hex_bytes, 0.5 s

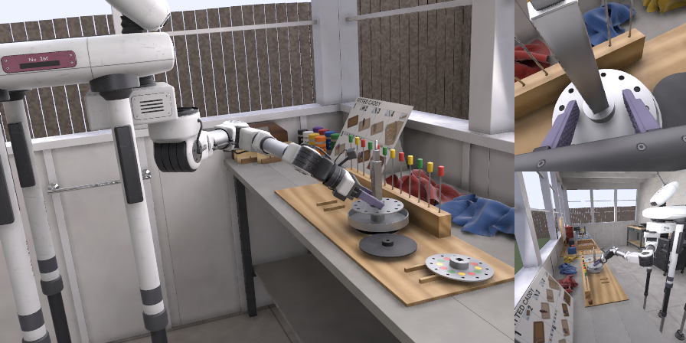R 289 449 1258, 82 57 -2, -2 -1 -100, 60. Base. Camera 1376, -2 26 97, 100 8 0

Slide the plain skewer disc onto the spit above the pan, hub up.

7F483F6C07FB7C27F96D3800800800
